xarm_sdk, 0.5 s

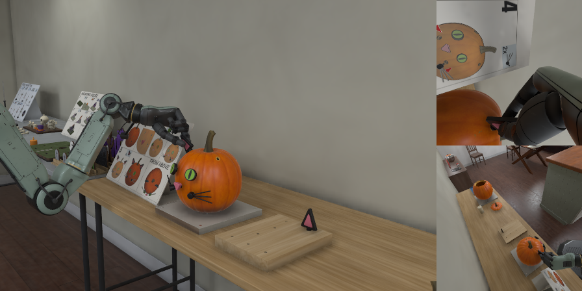R 638 204 975, 61 -58 -55, 79 55 29, 0, tips 20 45 148, 22 66 150, 8 54 76, -13 52 67. Base. Camera 661 -1173 1244, 6 98 -20, 100 -6 1
arm.set_servo_cartesian([637.9, 204.2, 975.2, 151.9, 51.7, 102.1])
arm.set_gripper_position(0)
arm.move_thumb(19.5, 44.6, 148.4)
arm.move_index(21.8, 66.2, 150.5)
arm.move_middle(8.0, 53.8, 75.8)
arm.move_ring(-13.4, 52.1, 67.1)
base.move(0.0, 0.0, 0.0)

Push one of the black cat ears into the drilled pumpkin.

arm.set_servo_cartesian([637.8, 204.7, 975.5, 151.9, 51.7, 102.1])
arm.set_gripper_position(58)
arm.move_thumb(19.3, 35.3, 148.7)
arm.move_index(20.5, 75.2, 150.6)
arm.move_middle(8.0, 52.8, 78.8)
arm.move_ring(-13.4, 50.1, 70.1)
base.move(-0.2, 0.0, 0.0)
